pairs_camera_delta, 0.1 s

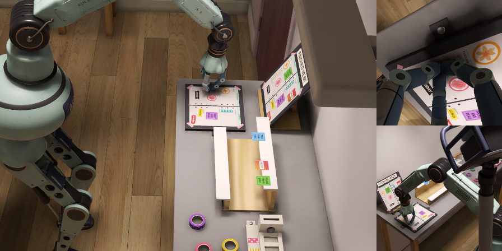R 70 -136 2184, -16 71 69, 56 64 -53, 1, tips 0 -7 147, 9 5 147, -7 4 147. Base. Camera 1467, 4 -71 -70

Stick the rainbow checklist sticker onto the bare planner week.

position x=+0 y=+4 z=+4 rotation rx=-0.6 ry=-4.9 rz=+2.7 grip=-1 thumb thumb_x=+0 thumb_y=+1 thumb_z=+0 index index_x=-1 index_y=+0 index_z=+0 middle middle_x=+1 middle_y=+0 middle_z=+0
